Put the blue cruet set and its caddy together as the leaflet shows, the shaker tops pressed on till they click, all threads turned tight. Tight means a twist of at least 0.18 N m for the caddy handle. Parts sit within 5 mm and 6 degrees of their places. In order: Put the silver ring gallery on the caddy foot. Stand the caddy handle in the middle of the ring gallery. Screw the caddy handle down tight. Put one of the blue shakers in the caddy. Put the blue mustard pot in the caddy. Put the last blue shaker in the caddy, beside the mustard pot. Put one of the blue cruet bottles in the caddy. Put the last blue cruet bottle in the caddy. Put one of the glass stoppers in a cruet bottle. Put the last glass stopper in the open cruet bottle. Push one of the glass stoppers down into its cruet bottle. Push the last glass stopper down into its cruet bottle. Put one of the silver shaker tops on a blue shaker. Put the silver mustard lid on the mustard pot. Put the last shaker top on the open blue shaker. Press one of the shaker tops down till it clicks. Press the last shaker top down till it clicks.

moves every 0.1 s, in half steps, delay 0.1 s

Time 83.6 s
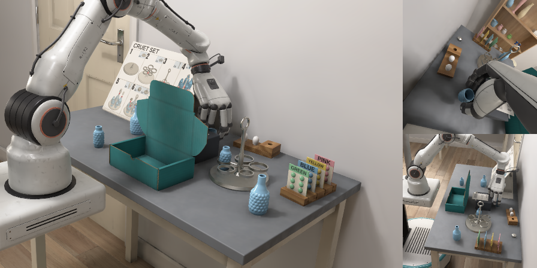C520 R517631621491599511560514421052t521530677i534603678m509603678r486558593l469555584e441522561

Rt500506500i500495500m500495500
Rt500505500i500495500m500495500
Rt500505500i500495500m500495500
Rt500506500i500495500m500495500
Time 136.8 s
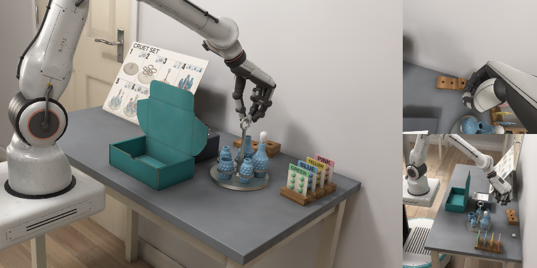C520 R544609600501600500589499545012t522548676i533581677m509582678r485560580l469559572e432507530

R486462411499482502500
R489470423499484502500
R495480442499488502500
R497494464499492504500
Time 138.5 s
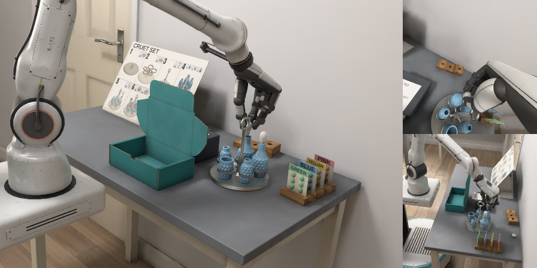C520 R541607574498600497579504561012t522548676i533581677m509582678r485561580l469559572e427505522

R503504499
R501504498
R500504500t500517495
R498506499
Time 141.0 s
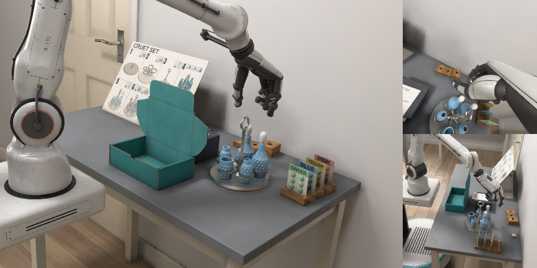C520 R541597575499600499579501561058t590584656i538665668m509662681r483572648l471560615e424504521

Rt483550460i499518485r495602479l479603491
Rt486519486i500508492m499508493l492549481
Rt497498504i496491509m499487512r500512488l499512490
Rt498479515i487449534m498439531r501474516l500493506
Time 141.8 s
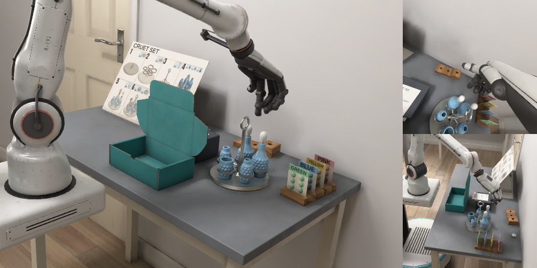C520 R541597575499600499579502561000t581621627i524589682m507570637r483571641l461582638e424504521

Rt454445488i499492498r501496472l507489466
Rt456446487i498496499m500499496r500500491l505499492
R499498497501500498500t456445486i499496499m500500499l502500493
R506486490506500496500t457445486i498495498r500500498l501501495
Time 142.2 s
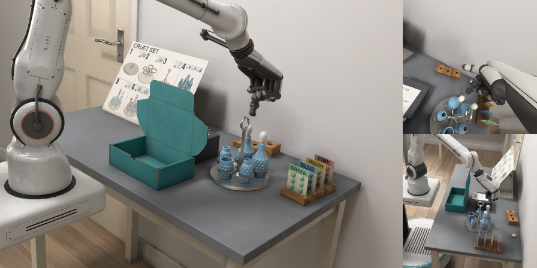C520 R541597575499600499579501561000t576621632i522581680m509562606r486557595l468554590e424504521

R512476479511500494500t477437476i498497499
R523480457519500490500i499492497
R530494441524498488500t491486499i499491497
R532506440524500483500t496496499i499495498
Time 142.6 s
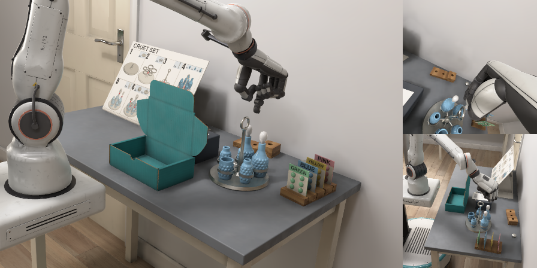C520 R545594569505599509579490561000t535565615i524571678m509562606r486557594l469555585e422504519

R529514447523500481500i499499500
R523520457520500482500t498500498
R517522468517502485500
R509524482510502491500t499500500i499500500
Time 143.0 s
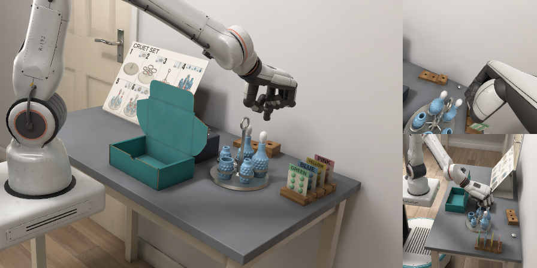C520 R551596560516596523577473558000t532562614i524569677m509562606r486557594l469555585e424504517

R502522494
R498514499t499500500
Ri500499500
hold
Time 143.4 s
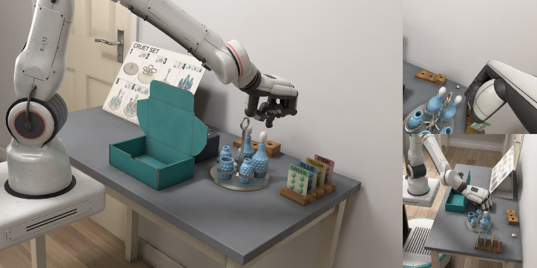C520 R553601558520594528576468556000t530562614i524569677m509562606r486557594l469555585e426505516

hold
hold
hold
R499498502
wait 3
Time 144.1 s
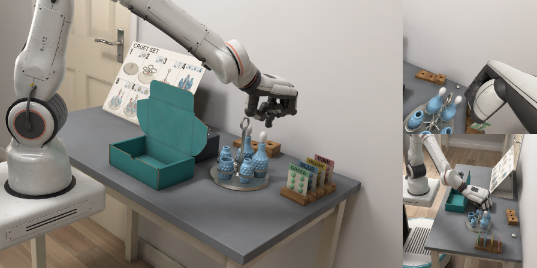C520 R553601558520594527576468556000t530562614i524568677m509562606r486557594l469555585e426505516

R488508508
R482516514
R487522512
R494522504
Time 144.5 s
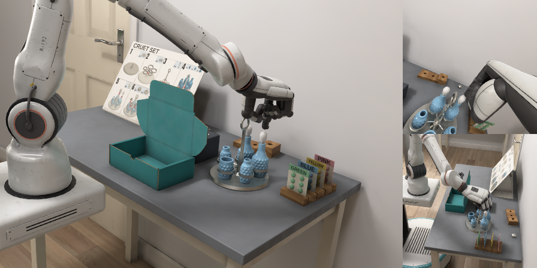C520 R551603560520594527576468556000t530562614i524568677m509562606r486557594l469555585e425504517

R497522501
R499522502i500499500
R499526502
R499528502i500499500
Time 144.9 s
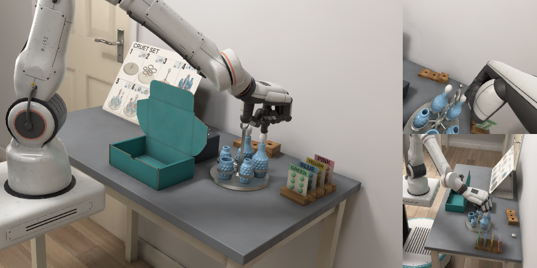C520 R551606560520594528576467556000t530562614i525567677m509562606r486557594l469555585e427505517

R499530502i500502501
R499532502499500502500
R499528502
Ri499503501
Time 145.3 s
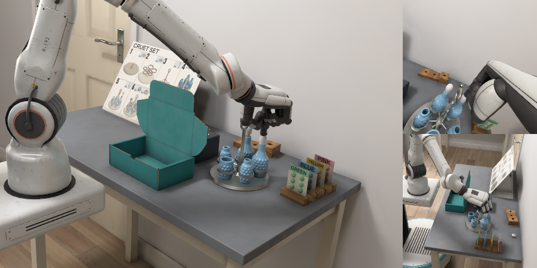C520 R551608561520594528576467556000t530562614i525566676m509562606r486557594l469555585e429505517

hold
Ri499504501
hold
R500528500i499505501
R499530502
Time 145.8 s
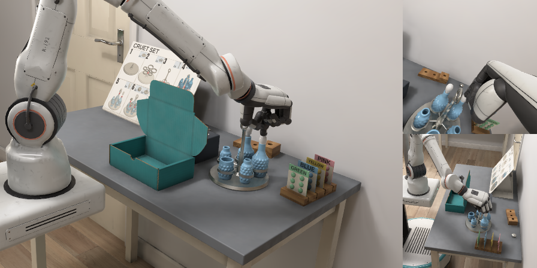C520 R551608561520594529576467556000t530562614i525565676m509562606r486557594l469555585e429505517

hold
Ri499506502
hold
Ri499507502
Ri498508502
R498524499
R496516499
R496508499i498509503
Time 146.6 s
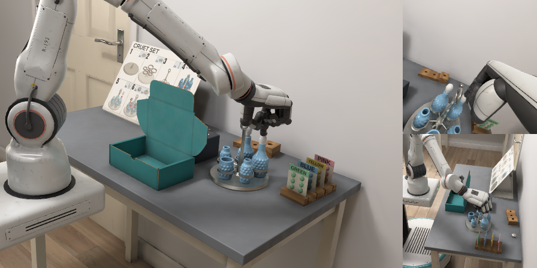C520 R551608561520594528576467556000t530562614i525566676m509562606r486557594l469555585e429505517

R496502499i498509503
R498494499
R500486500
R500472500i499504501
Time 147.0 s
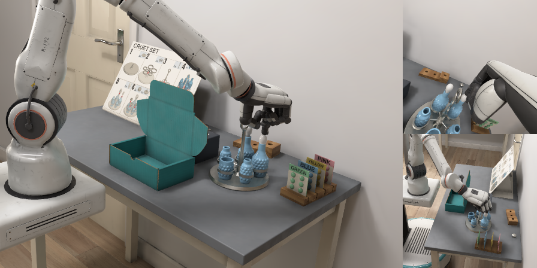C520 R550607560519594528576468556000t530562614i523574679m509562606r486557594l469555585e427505517

R498456499i501495499
R496432500500504500500i501493498
R495414502500510500500
R494414504500518500500
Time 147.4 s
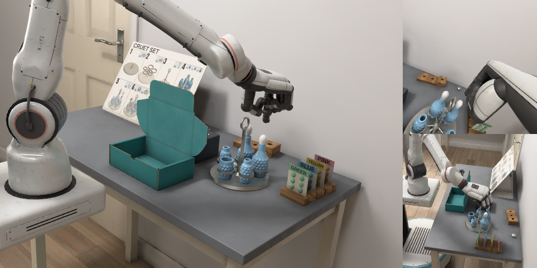C520 R550596561520594527577467554000t530562614i524570677m509562606r486557594l469555585e422504517

R491426505499524502500
R491444507497526501500
R493460506497526501500
R495472507499524502500
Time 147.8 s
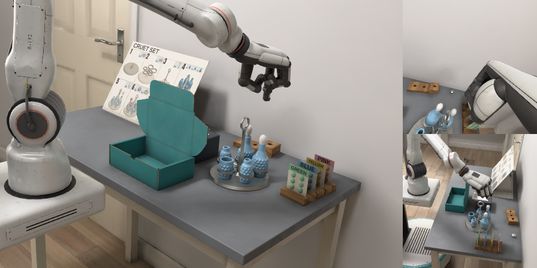C520 R549581562524594523586468540000t530562614i524569677m509562606r486557594l469555585e410503516

R495480507499522504500
R495486507499520504500
R498488506499518502500
R496490505499516504500
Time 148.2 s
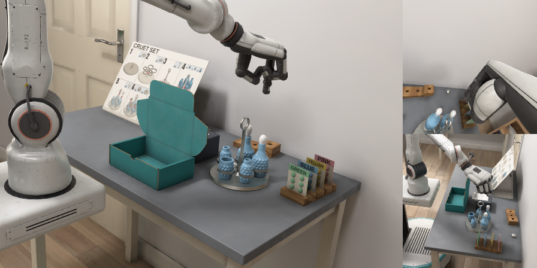C520 R549577563525595518592470526000t530562614i524569677m509562606r486557594l469555585e406503516

R496490505497516503500
R498492506497518503500
R499492508498520506500
R497492512497524507500
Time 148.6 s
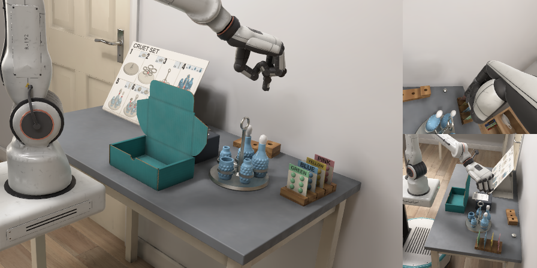C520 R548575564525596514595473515000t530562614i524569677m509562606r486557594l469555585e404503515

R497492514496530509500
R496496520498538510500
R496500526498546510500
R491512529498550506500
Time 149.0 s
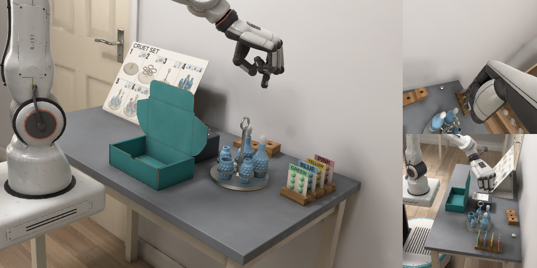C520 R547574568521598507598480491000t530562614i524569677m509562606r486557594l469555585e408503516

R486524529497552497500
R479542526496554488500
R473558524494558483500
R472574517491556484500
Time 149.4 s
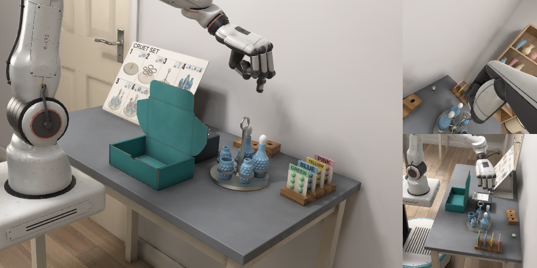C520 R544581573526596497585475453000t530562614i524569677m509562606r486557594l469555585e416503522

R476584508493550491500
R484580498496536499500
R491562496497516501500
R495536496
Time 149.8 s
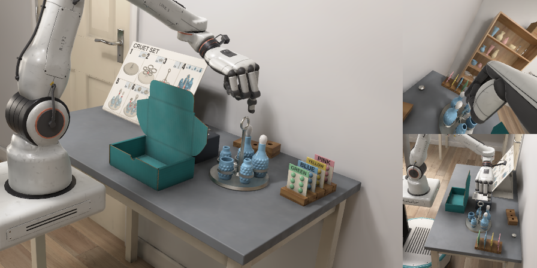C520 R540596574531594484564467430000t530562614i524569677m509562606r486557594l469555585e427507536

R497514497499500502500
hold
hold
hold
hold
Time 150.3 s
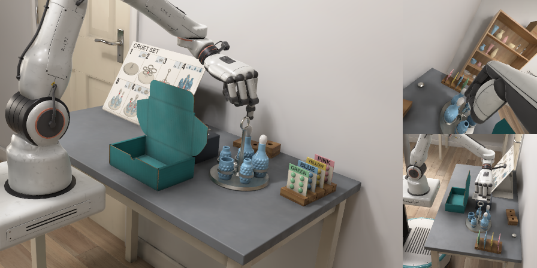C520 R540600574530594483564467431000t530562614i524569677m509562606r486557594l469555585e429508538

hold
R499500497
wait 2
R499498497
hold
R499500497
R500510500
R500520500
R500524500
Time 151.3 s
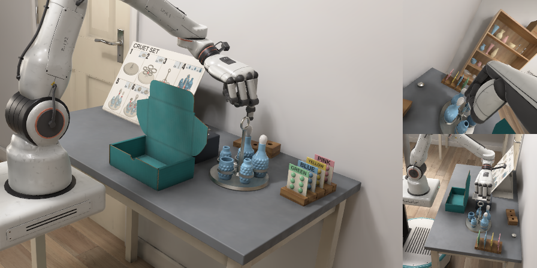C520 R540601574530594483564467431000t530562614i524569677m509562606r486557594l469555585e429508538

R500522500
R501520498
R501518498
R500520496i500499500
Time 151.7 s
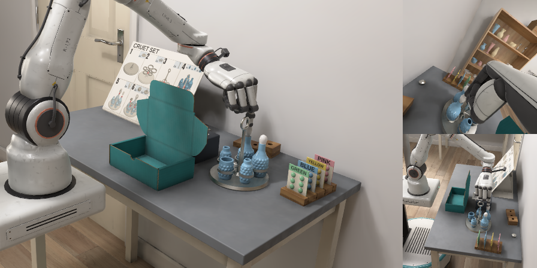C520 R540605574530594483564467431000t530562614i524569677m509562606r486557594l469555585e431509539

R500524496
R501526496
R501526496
R499522497
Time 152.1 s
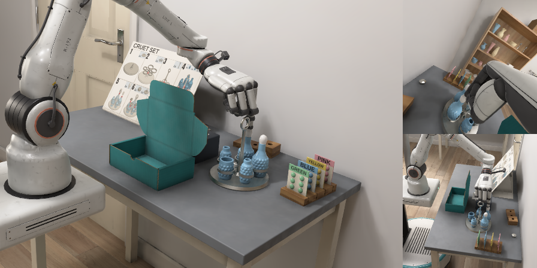C520 R541608574530594484564467431000t530562614i524567677m509562606r486557594l469555585e432509540

R499520497
hold
hold
R501526496i500502501
R501532496
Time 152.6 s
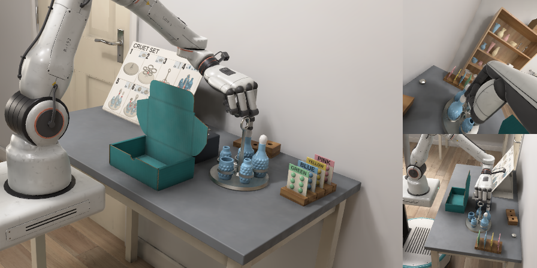C520 R541608574531594484564467430000t530562614i525567676m509562606r486557594l469555585e432509540

hold
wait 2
R500524496
R499516497i499501500
R499510497
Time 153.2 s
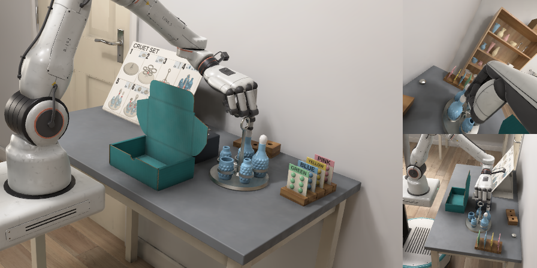C520 R541608574531594484564467430000t530562614i525567677m509562606r486557594l469555585e432509540

R497502497i500499500
R497494497i500499500
R499488497
R499478497i500501500
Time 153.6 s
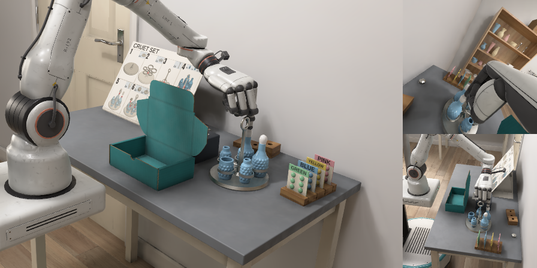C520 R540607574530594483564467431000t530562614i524567677m509562606r486557594l469555585e431509540

R502470501
R516474508504498500500
R529484514508496501500i500502501
R522492509506496502500
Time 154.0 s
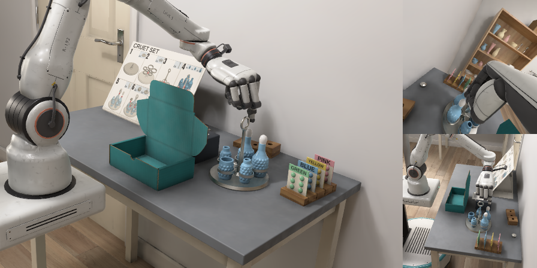C520 R543602575530594486565469431000t530562614i525565676m509562606r486557594l469555585e431509539

hold
Ri499502501
hold
hold
